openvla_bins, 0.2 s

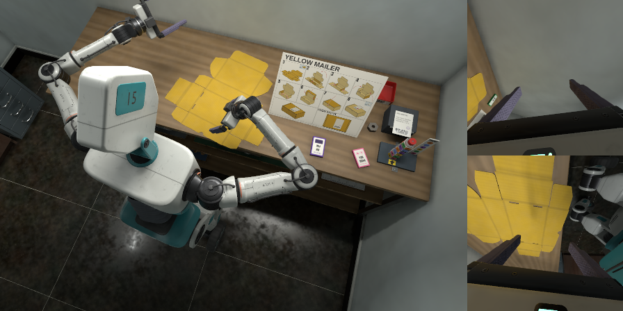R -54 -161 1232, -44 3 90, -50 82 -27, 128. L -237 -625 1195, 80 -56 21, -29 -67 -68, 128. Base. Camera 2035, -4 -33 -94

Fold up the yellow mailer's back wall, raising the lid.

128 128 128 128 128 128 255 135 143 121 201 112 157 255 128 128 128
